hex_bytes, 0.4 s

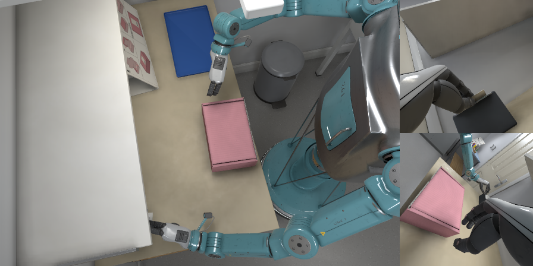R 28 990 552, -17 99 -3, -20 -6 -98, 35, tips 15 22 124, 21 71 126, 4 72 125. L -185 1047 81, -86 45 25, 47 88 0, 0, tips 15 -40 124, 20 -50 125, 4 -53 124. Base. Camera 1135, -2 94 35, 100 2 0

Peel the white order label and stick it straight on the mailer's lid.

800800800800800800A2B8008008008008008008008008008465F26F0800800800FFF800800800800800800800800800800800800
